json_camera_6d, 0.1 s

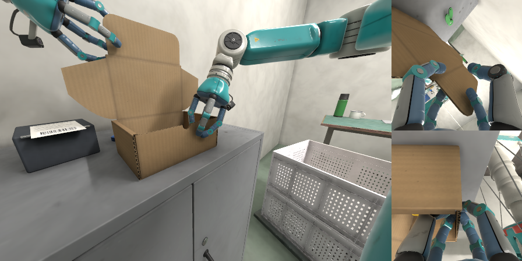R 9 1 312, -36 93 -7, 5 -6 -100, 7, tips 0 -9 123, 11 0 124, 0 11 124, -9 0 124. L -187 -189 287, 65 22 73, -68 -27 68, 49, tips 0 31 123, 31 0 123, 0 -31 123, -31 0 123. Base. Head -40 17. Camera 1055, 0 -95 -30
{"right": {"position": [0.009, 0.001, 0.312], "rotation": [0.933, 0.360, 0.023, 0.046, -0.056, -0.997], "gripper": 0.007, "thumb": [0.000, -0.009, 0.123], "index": [0.011, 0.000, 0.124], "middle": [0.000, 0.011, 0.124], "ring": [-0.009, 0.000, 0.124]}, "left": {"position": [-0.187, -0.189, 0.287], "rotation": [-0.349, 0.937, 0.022, -0.677, -0.268, 0.685], "gripper": 0.049, "thumb": [0.000, 0.031, 0.123], "index": [0.031, 0.000, 0.123], "middle": [0.000, -0.031, 0.123], "ring": [-0.031, 0.000, 0.123]}, "base": [0.000, 0.000, 0.000], "head": [-0.701, 0.302]}

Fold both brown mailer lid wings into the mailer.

{"right": {"position": [0.009, 0.003, 0.312], "rotation": [0.933, 0.358, 0.022, 0.046, -0.057, -0.997], "gripper": 0.000, "thumb": [0.000, 0.010, 0.112], "index": [-0.012, 0.000, 0.108], "middle": [0.000, -0.016, 0.106], "ring": [0.017, 0.000, 0.105]}, "left": {"position": [-0.184, -0.200, 0.288], "rotation": [-0.566, 0.781, 0.264, -0.509, -0.583, 0.634], "gripper": 0.050, "thumb": [0.000, 0.032, 0.123], "index": [0.032, 0.000, 0.124], "middle": [0.000, -0.032, 0.124], "ring": [-0.032, 0.000, 0.124]}, "base": [0.000, 0.000, 0.001], "head": [-0.701, 0.302]}
